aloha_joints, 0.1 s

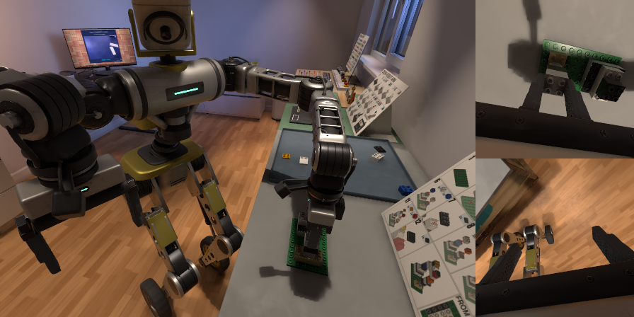R joints -11 116 17 123 114 -80 38, 331 -327 225, 0 0 -100, 0 -100 0, 110. L joints 87 13 -96 70 90 -82 -94, 515 37 84, 0 0 -100, -47 88 0, 31. Torso joints 333. Base. Camera 658 -357 520, -60 61 -51, 71 70 1
[1.525, 0.219, -1.684, 1.222, 1.568, -1.439, -1.642, 0.28, -0.191, 2.027, 0.294, 2.155, 1.992, -1.392, 0.657, 1.00, 0.333, 0.000, 0.000, 0.000]

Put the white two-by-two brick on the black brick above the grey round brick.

[1.524, 0.219, -1.683, 1.221, 1.567, -1.439, -1.642, 0.39, -0.191, 2.028, 0.294, 2.155, 1.992, -1.392, 0.657, 1.00, 0.333, 0.000, 0.000, 0.000]
